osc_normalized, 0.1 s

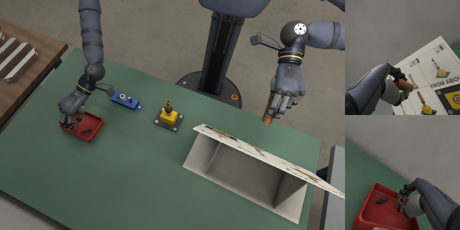R 688 -428 33, 45 -13 -88, 85 -26 47, 12, tips 15 32 124, 24 59 126, 6 59 125, -10 43 56, -22 42 51. L 519 219 244, 47 6 -88, -87 -12 -47, 20, tips 14 -28 123, 25 -63 125, 6 -62 125, -10 -43 56, -22 -42 51. Camera 909 49 830, -43 -15 -89, -33 94 0

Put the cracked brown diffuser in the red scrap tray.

[0.002, 0.004, 0.001, 0.000, 0.000, 0.000, 1.00, 0.000, 0.000, 0.000, 0.000, 0.000, 0.000, 0.000, 0.000, 0.000, 0.000, 0.000, 0.000, 0.000, 0.000, 0.000, 0.000, 0.000, 0.000, 0.000, 0.000, 0.000, 0.90, 0.000, 0.000, 0.000, 0.000, 0.000, 0.000, 0.000, 0.000, 0.000, 0.000, 0.000, 0.000, 0.000, 0.000, 0.000]
